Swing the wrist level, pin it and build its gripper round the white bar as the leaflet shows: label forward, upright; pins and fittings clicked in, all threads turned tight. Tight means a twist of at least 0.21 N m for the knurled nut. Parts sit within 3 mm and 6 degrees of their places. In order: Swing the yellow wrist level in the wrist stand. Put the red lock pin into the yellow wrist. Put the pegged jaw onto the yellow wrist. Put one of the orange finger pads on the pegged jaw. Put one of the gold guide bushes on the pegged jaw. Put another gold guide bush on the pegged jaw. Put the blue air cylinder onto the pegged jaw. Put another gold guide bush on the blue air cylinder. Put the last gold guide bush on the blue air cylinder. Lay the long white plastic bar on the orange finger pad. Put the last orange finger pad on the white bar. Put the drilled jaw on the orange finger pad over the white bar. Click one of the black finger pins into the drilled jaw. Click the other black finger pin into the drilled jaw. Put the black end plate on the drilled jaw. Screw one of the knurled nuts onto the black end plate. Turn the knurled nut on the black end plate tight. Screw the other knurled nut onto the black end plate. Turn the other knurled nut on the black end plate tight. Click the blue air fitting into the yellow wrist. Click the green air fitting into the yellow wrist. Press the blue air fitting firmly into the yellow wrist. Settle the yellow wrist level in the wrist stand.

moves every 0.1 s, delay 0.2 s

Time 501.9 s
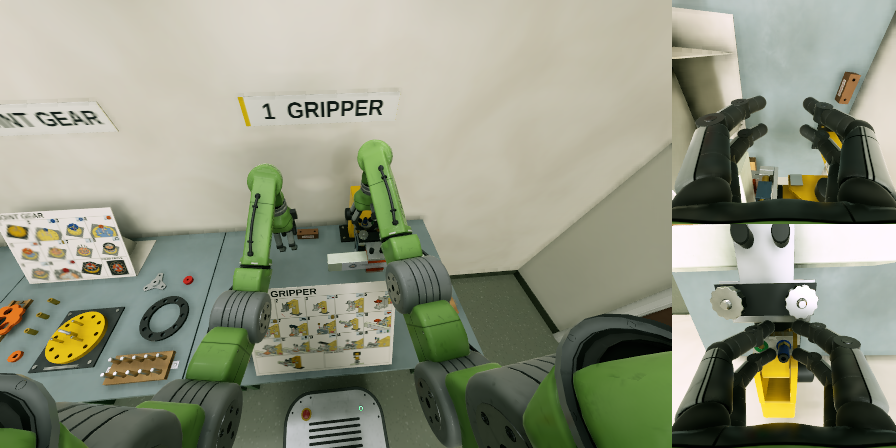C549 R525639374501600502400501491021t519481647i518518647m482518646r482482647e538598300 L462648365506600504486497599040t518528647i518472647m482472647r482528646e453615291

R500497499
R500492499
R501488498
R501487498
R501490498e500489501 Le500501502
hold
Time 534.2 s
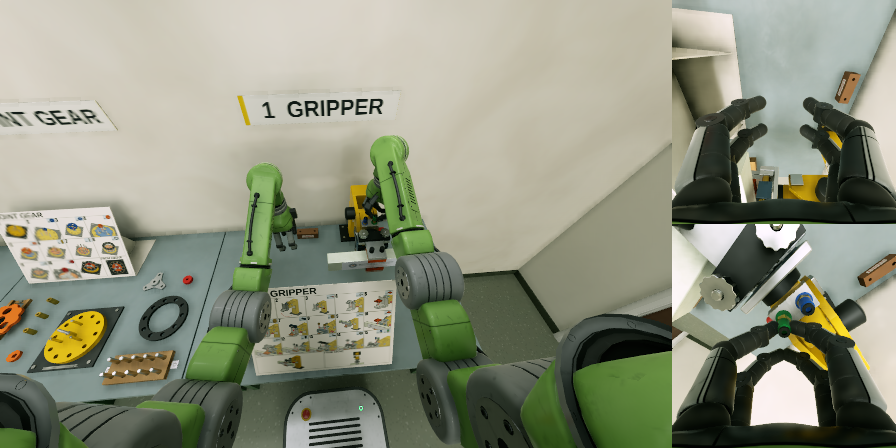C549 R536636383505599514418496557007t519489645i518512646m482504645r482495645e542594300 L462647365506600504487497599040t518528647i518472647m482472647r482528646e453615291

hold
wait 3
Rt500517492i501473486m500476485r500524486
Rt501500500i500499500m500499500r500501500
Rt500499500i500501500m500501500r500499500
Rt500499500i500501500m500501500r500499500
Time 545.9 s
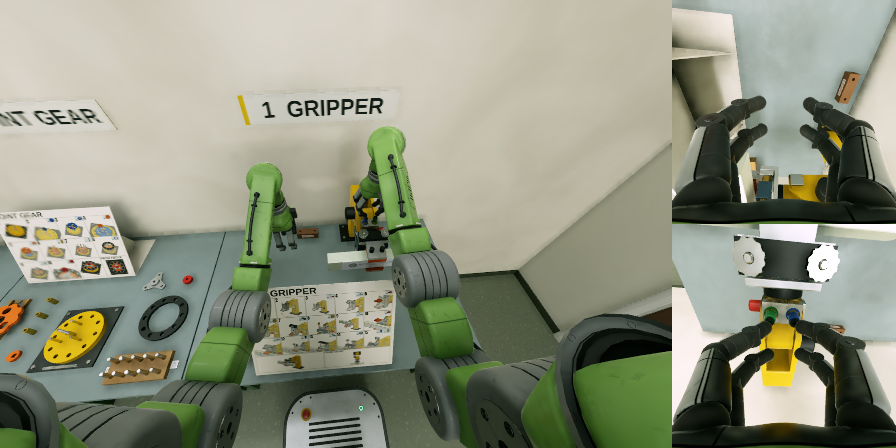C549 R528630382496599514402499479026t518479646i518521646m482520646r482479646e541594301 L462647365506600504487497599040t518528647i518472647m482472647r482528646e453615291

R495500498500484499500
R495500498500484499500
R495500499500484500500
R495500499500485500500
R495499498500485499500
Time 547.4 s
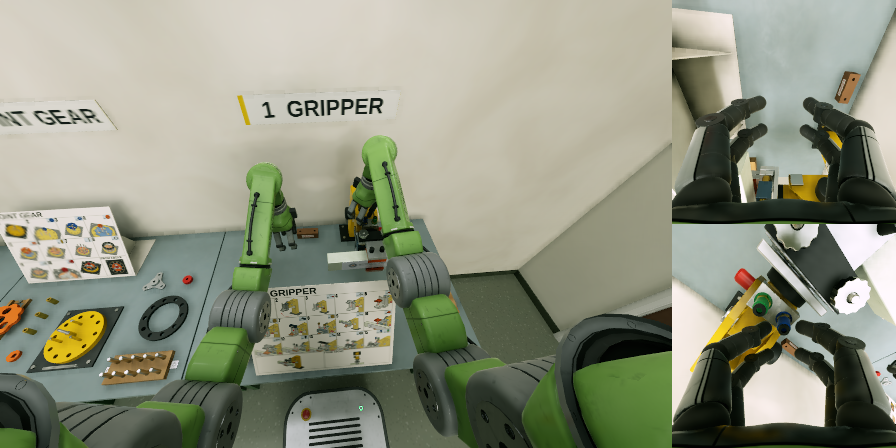C549 R522637382491599510435502424026t518479646i518521646m482520646r482479646e539599303 L462647365506600504487497599040t518528647i518472647m482472647r482528646e453615291

hold
Rt500504500i500495500m500496500r500504500
hold
Rt500504500i500495500m500496500
Rt500504500i500495500m500496500r500504500
Rt500504500i500495500m500496500r500504500
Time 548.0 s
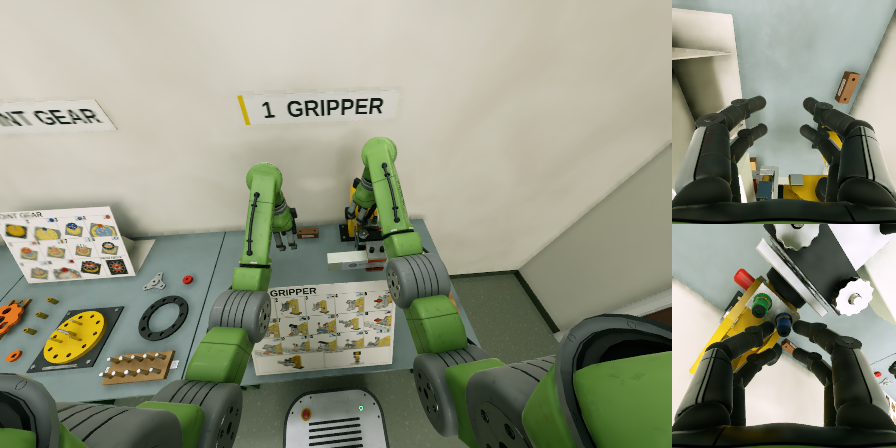C549 R522637382491599510435502424018t518483646i518517646m482517646r482483646e539599303 L462647365506600504487497599040t518528647i518472647m482472647r482528646e453615291

Rt500504500i500495500m500496500r500504500
Rt500499500i500500499m500496500r500504500
Rt500499500i500501499m500496500r500504500
Rm500496500r500504500
Rm500495500r500504500
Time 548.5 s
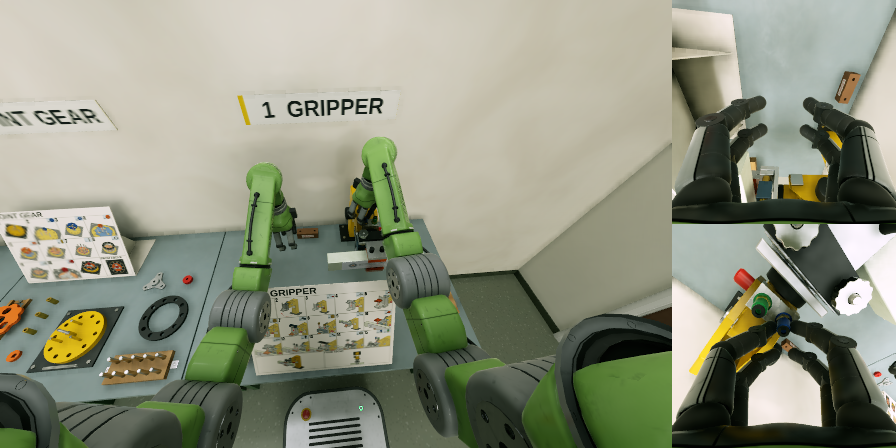C549 R522637382491599510435502424013t518485647i518514647m482512646r482488646e539599303 L462647365506600504487497599040t518528647i518472647m482472647r482528646e453615291

Rm500495500r500504500
Rm500496500r500504500
Rt500502500i500499500m500499500r500501500
Rt500515494i500481492m500481490r500519490
Rt500527486i500464479m500465475r500535476
Rt500533478i500456467m500457463r500543464
Rt500532479i500457468m500458464r500542465
hold
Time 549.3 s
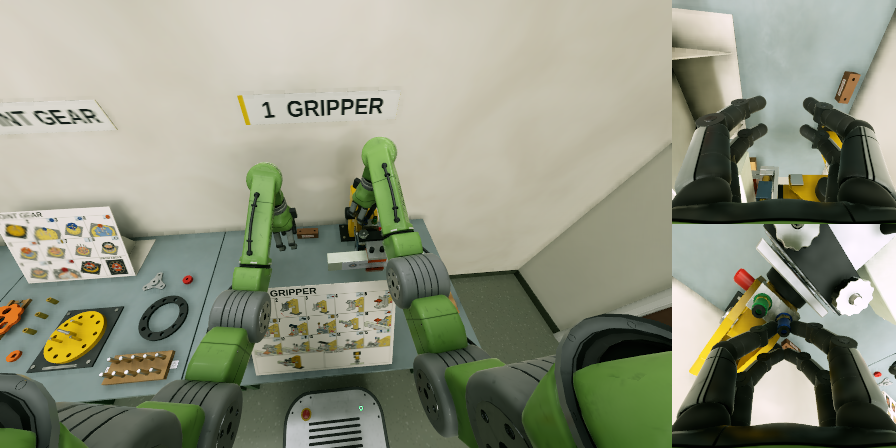C549 R522638382491599510435502424008t518488646i518513646m482504645r482495645e539599303 L462647365506600504487497599040t518528647i518472647m482472647r482528646e453615291

Ri500456468m500458465r500541466
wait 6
R500497498
hold
hold
R500495498
R500493498
hold
hold
hold
hold
hold
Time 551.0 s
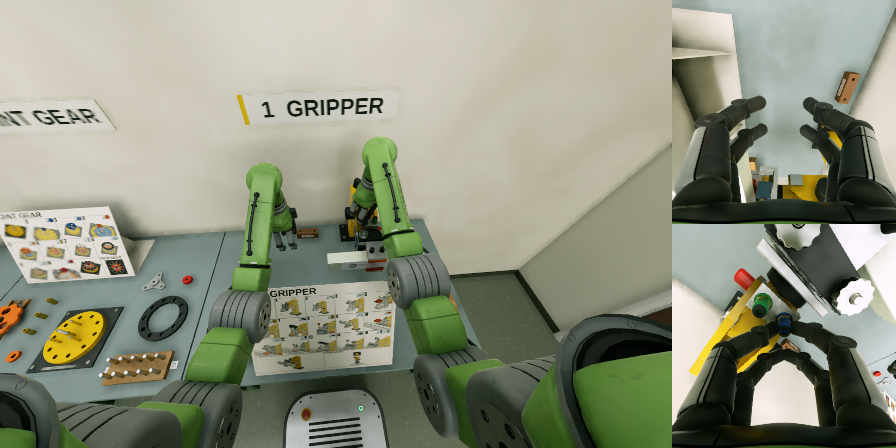C549 R522637381491599510435502424008t519489646i518513646m482504645r482495645e539599302 L462647365506600504487497599040t518528647i518472647m482472647r482528646e453614290

Rt500517492i500475487m500476486r500524486
Rt500499500i500499500m500499500r500501500
Ri500501500m500501500r500499500
Rt500499499i500501499m500501499
Rt500499499i500501499m500501499r500499499
Rt500498499i500502499m500501499r500498499
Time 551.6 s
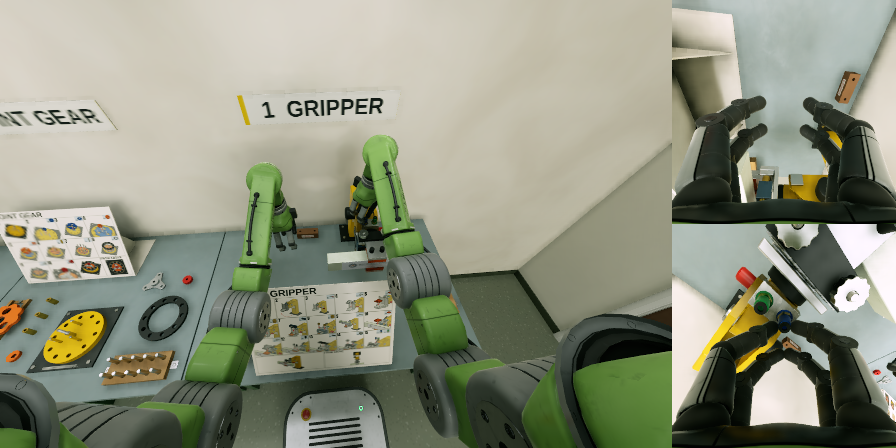C549 R522636382491599511435502424012t519487646i518515647m482506646r482493646e539599302 L462647365506600504487497599040t518528647i518472647m482472647r482528646e453615291

Rt500492500i500507500m500511500r500489500
Rt500492501i500506501m500512501r500489501
Rt500496501i500503501m500510501r500491501
Rt500500501m500505501r500495501
Rm500503500
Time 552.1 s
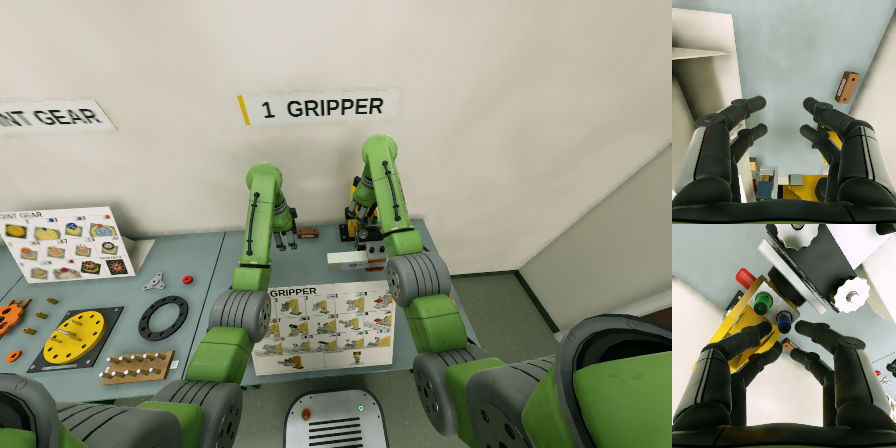C549 R522636382491599510435502424026t519479646i518521646m482517646r482483646e539598303 L462647365506600504487497599040t518528647i518472647m482472647r482528646e453615291

hold
Rm500501500
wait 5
R500500499
hold
hold
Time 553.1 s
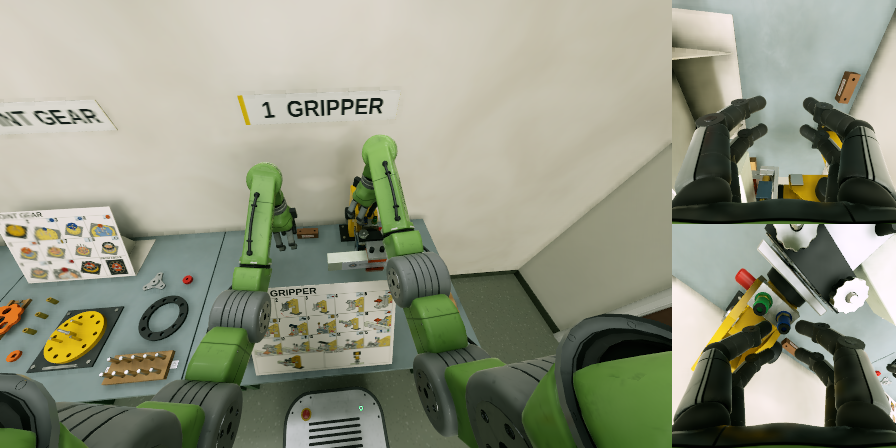C549 R522636382491599510435502424025t519479647i518521647m482520646r482480646e539599303 L462647365506600504487497599040t518528647i518472647m482472647r482528646e453615291

hold
R500492498
R500483498
R500471498502499503500
R501463497505499507500
R502461496508499511500
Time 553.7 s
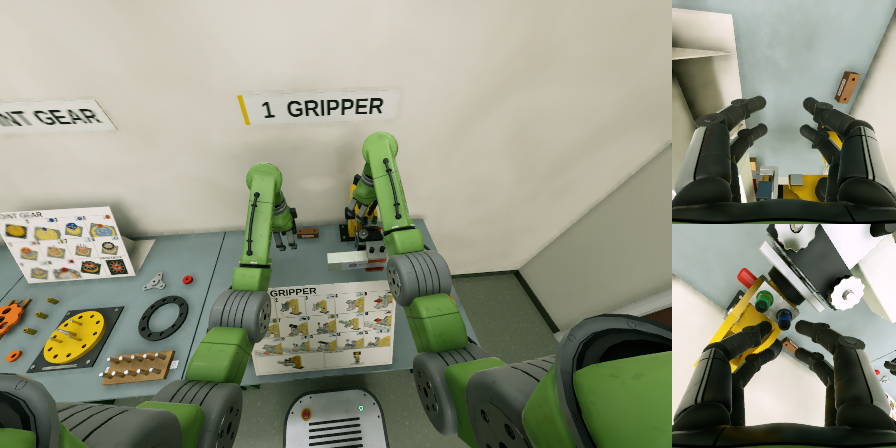C549 R522633382491599510435502424025t519480647i518521647m482520646r482480646e539597303 L462647365506600504487497599040t518528647i518472647m482472647r482528646e453615291

R503466495509498514500t500503500i500497500m500498500r500503500
R507473492510497515500t500505500i500495500m500495500r500505500
R510479488510497516500t500505500i500495500
R515487482510498516500t500503499i500496499m500496499r500504499
R518493477510498516500t500510496i500486495m500486495r500514495
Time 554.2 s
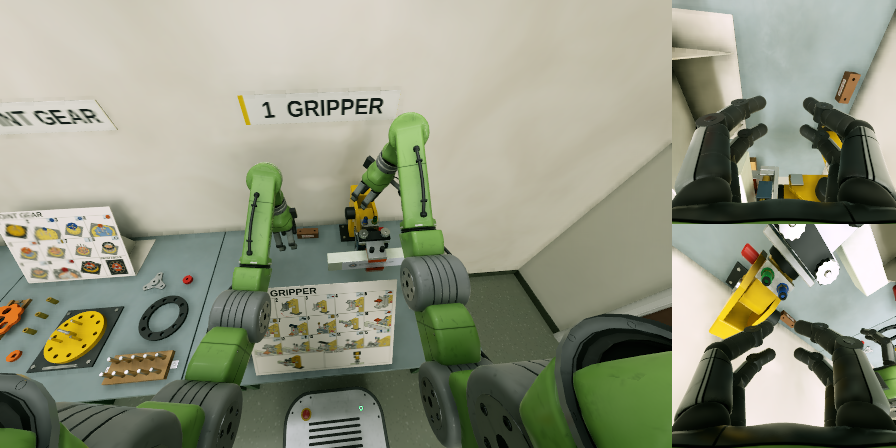C549 R523615381471593524437500422020t519482647i518518647m482519646r482482647e545594298 L462647365506600504487497599040t518528647i518472647m482472647r482528646e453615291

R521498473510498516500t499500500i500499500m500499500r500500501
R522500471510497516500t500497502r500497502
R523502470510497516500t500495502r500494502
R523502470510497516500i500503501
R522502471510497515500
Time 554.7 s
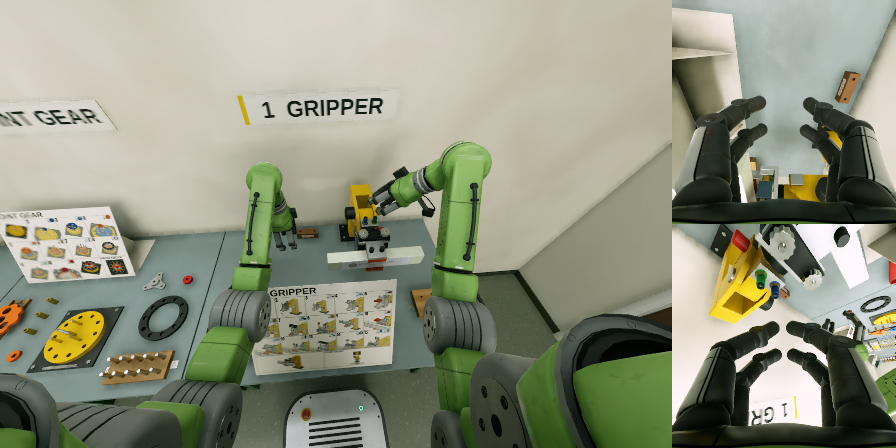C549 R532611369446575539440498420010t518486646i518512646m482512645r482488646e554605281 L461647365506600504487497599040t518528647i518472647m482472647r482528646e453614292

R522503471510497515500
R522503471511497516500
R522505471511497516500
R522510471510497516500
R521517472510497516500
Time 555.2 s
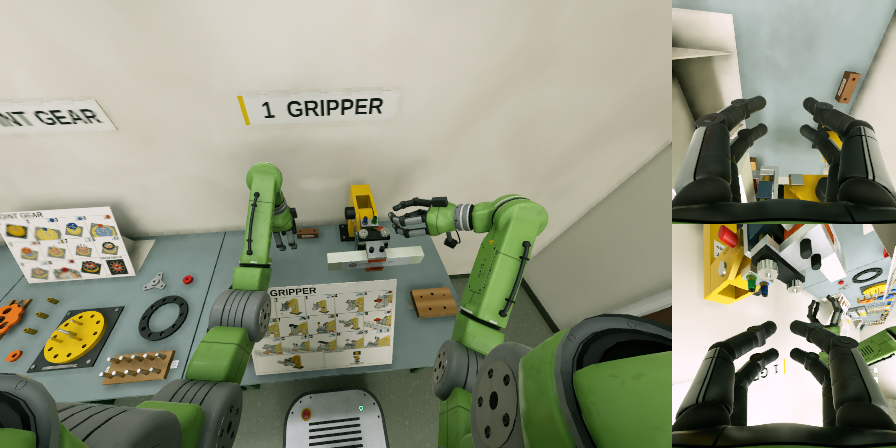C549 R543611355426548548445499417014t518485647i518515646m482515646r482485646e556615263 L461647366506600504487497599040t518528647i518472647m482472647r482528646e453615292

R520529473510497515500
R519539475509497514500
R515547480507498511500
R510552486505499508500
R505555492502499505500
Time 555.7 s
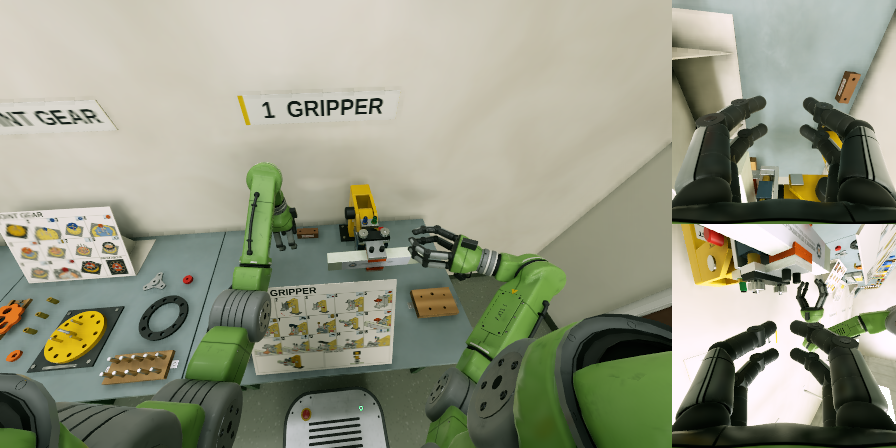C549 R554621341415516551448500414014t518485647i518515646m482515646r482485646e554622254 L461647366506600504487497599040t518528647i518472647m482472647r482528646e453615292

R502555495501499502500
R500554497
R500553498
R500553499
R499552499
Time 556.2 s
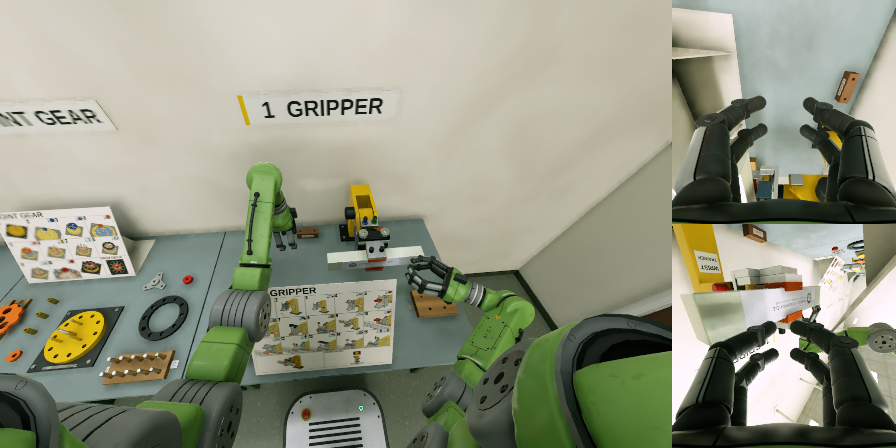C549 R557649337414506550450500413014t518485647i518515646m482515646r482485646e555630255 L461647366506600504487497599040t518528647i518472647m482472647r482528646e453615292

R493550502
R486544506
R472528514
R460511521
R457501523
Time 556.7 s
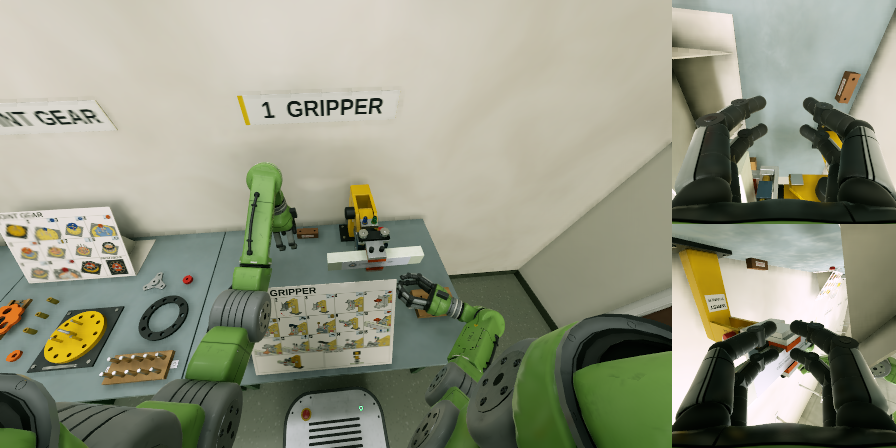C549 R554676338413506550450500413014t518485647i518515646m482515646r482485646e560637259 L461647366506600504487497599040t518528647i518472647m482472647r482528646e453615292

R460499520
R471498515
R482498510
R490498505
R494498502
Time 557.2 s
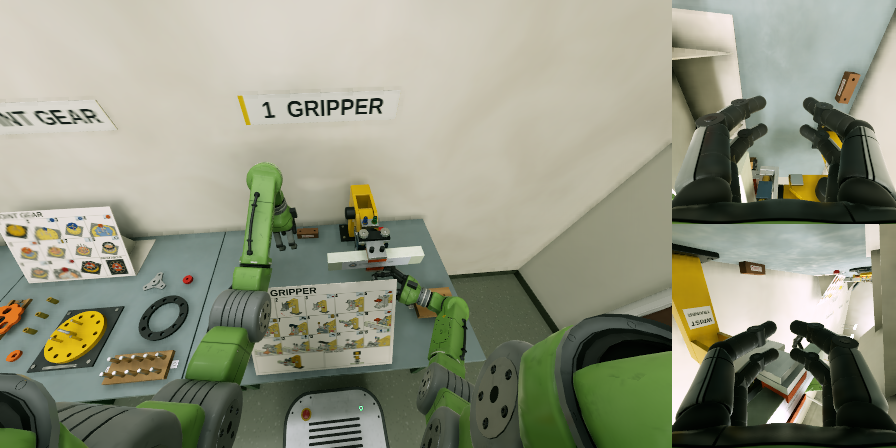C549 R535680350413507550450500413014t518485647i518515646m482515646r482485646e555639260 L462647366506600504487497599040t518528647i518472647m482472647r482528646e453615292

R497498501
R498499500
hold
hold
hold
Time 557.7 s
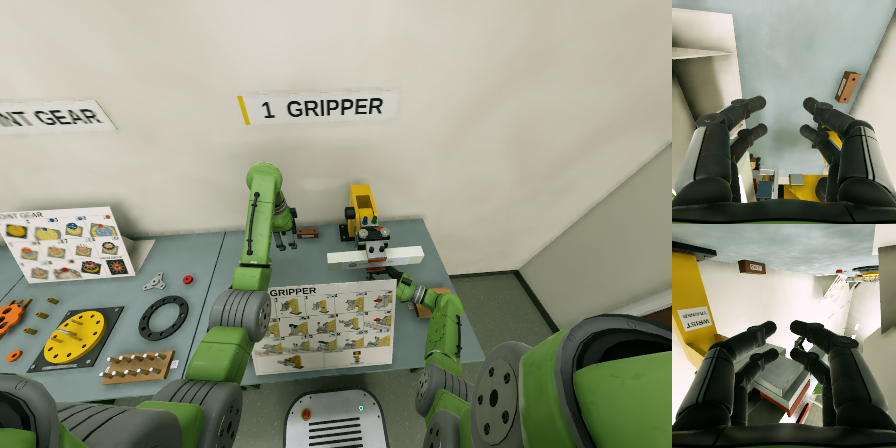C549 R532679351414507550450500414014t518485647i518515646m482515646r482485646e554639259 L461647366506600504487497599040t518528647i518472647m482472647r482528646e453615292

R501495499
R501491498
R501489498
R501488498
R501489499
R500490499
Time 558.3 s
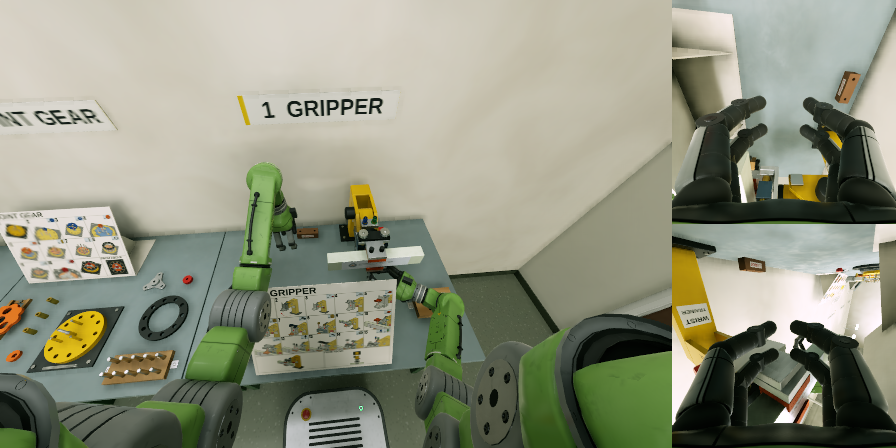C549 R533677351414507550450500414014t518485647i518515646m482515646r482485646e554638258 L461647366506600504487497599040t518528647i518472647m482472647r482528646e453615292

R500489500
R500488500m500501501
R500486500
R500484500
hold
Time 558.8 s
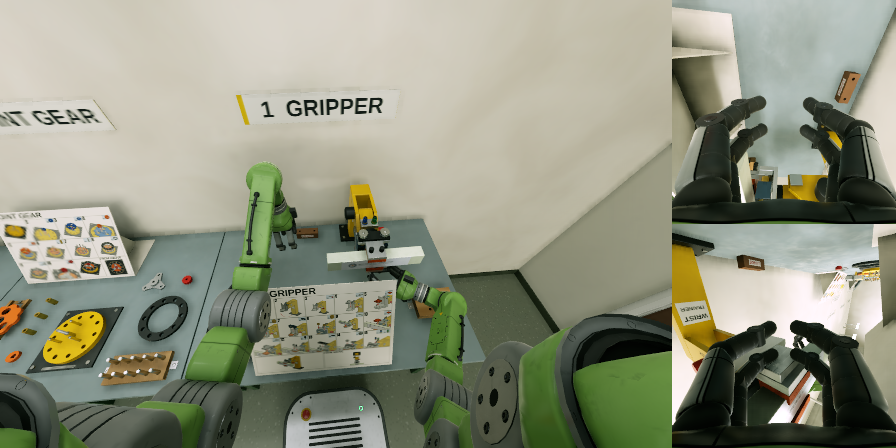C549 R532674349414508550450498414014t518485647i518515646m482515646r482485646e552638255 L461647365506600504487497599040t518528647i518472647m482472647r482528646e453614290

hold
hold
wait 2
R499494502
R499501502
R502509499
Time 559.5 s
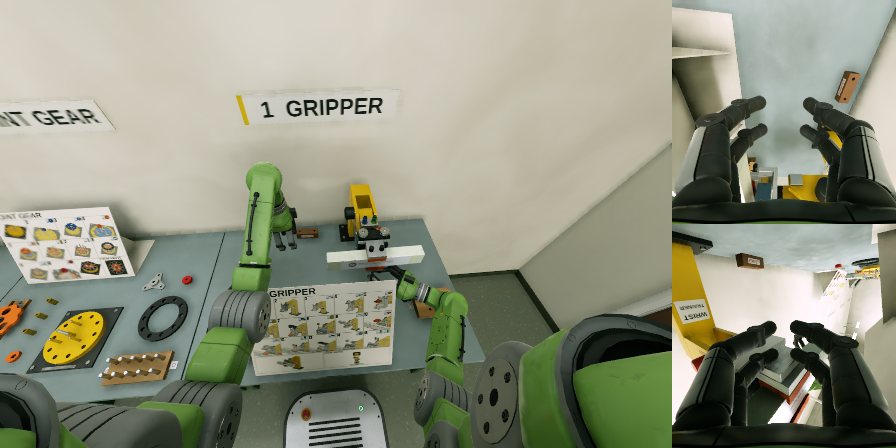C549 R532673349414507550450497414014t518485647i518515646m482515647r482485647e552638255 L461647365506600504487497599040t518528647i518472647m482472647r482528646e453614290

R506516495m500499499r500498501
R519516487
R532508481t500497500i500503500m500502500r500496500
R541500477t500492500i500509500m500508500r500491500
R544495476t500487500i500514500m500514500r500487500
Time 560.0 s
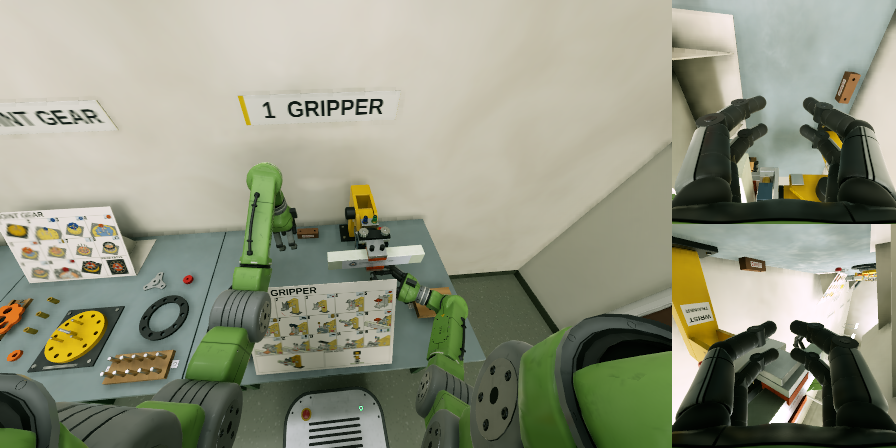C549 R537678349414506550449500414014t518485647i518515646m482515646r482485647e555639259 L462647366506600504487497599040t518528647i518472647m482472647r482528646e453615292

R545491477t500484500i500517500m500517500r500484500
R545489479t500483500i500518500m500518500r500482500
R543490480t500486500i500515500m500515500r500485500
R540490482r500490500
R530493486
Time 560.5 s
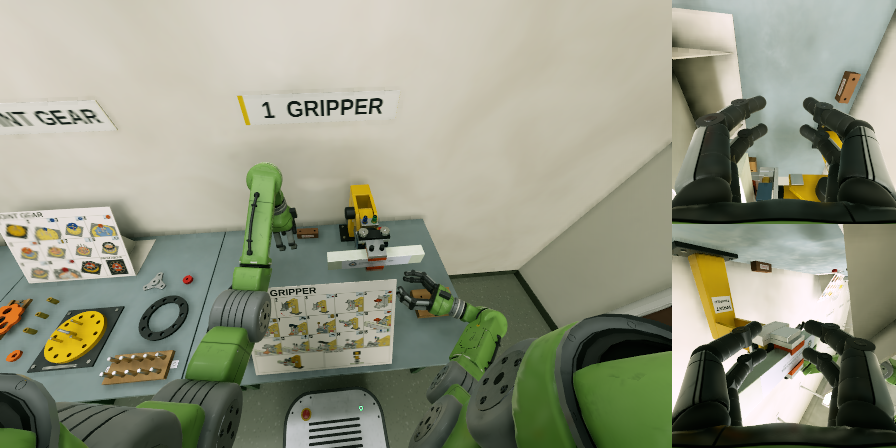C549 R560675338414507551449500414052t518466647i518533647m482533647r482467647e562637260 L461647366506600504487497599040t518528647i518472647m482472647r482528646e453615292

R518495491
R507497495
hold
R499500498
hold
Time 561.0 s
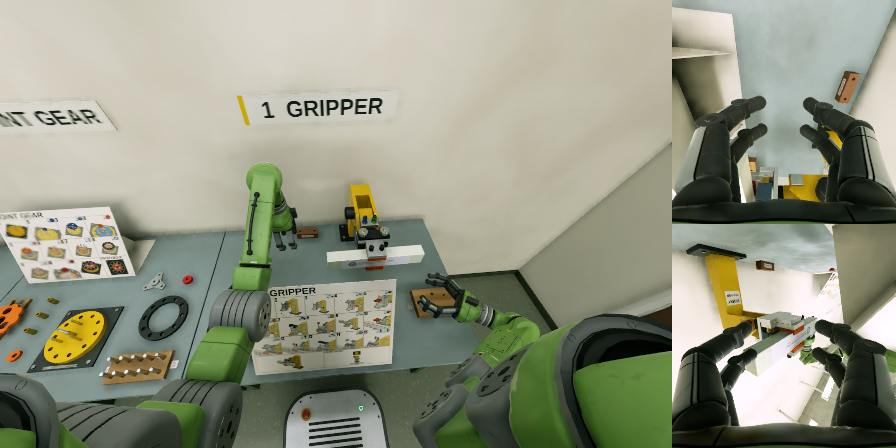C549 R574672332414507551449500414069t518457647i518542647m482542647r482457647e570634262 L461647366506600504487497599040t518528647i518472647m482472647r482528646e453615292

hold
hold
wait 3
R498498499
hold
hold
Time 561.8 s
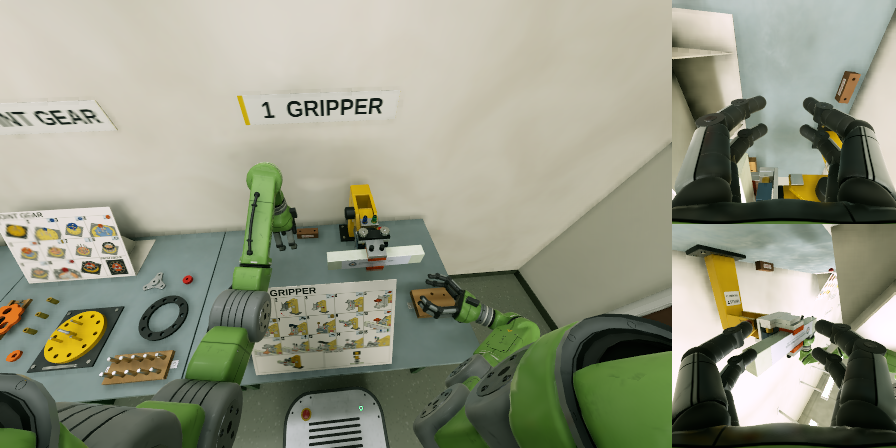C549 R574672332414507550450500414069t518457647i518542647m482542647r482457647e570634262 L461647366506600504487497599040t518528647i518472647m482472647r482528646e453615292

hold
hold
hold
hold
hold
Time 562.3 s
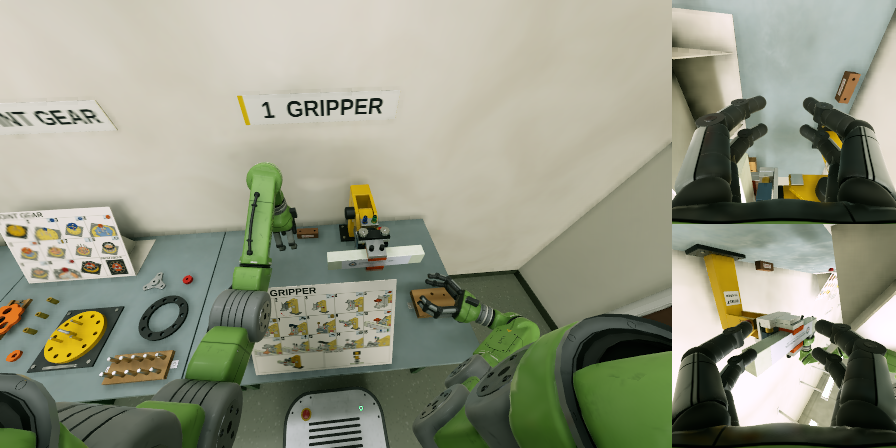C549 R574672332414507550450500414069t518457647i518542647m482542647r482457647e570634262 L461647366506600504487497599040t518528647i518472647m482472647r482528646e453615292

hold
hold
hold
